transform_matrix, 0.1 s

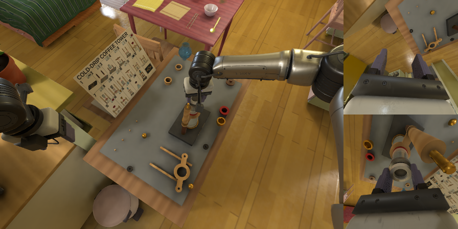R 548 -198 266, 0 0 -100, 12 99 0, 46. L 435 239 416, 0 0 -100, 3 -100 0, 61. Base. Head -15 63. Camera 221 -16 837, 43 -11 -89, -25 -97 0
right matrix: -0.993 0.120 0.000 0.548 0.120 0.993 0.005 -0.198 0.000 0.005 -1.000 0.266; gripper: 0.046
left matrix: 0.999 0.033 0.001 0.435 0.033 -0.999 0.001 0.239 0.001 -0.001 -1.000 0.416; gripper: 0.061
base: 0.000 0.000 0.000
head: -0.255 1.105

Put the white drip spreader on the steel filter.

right matrix: -0.993 0.120 0.001 0.548 0.120 0.993 0.005 -0.198 0.000 0.005 -1.000 0.258; gripper: 0.040
head: -0.252 1.105
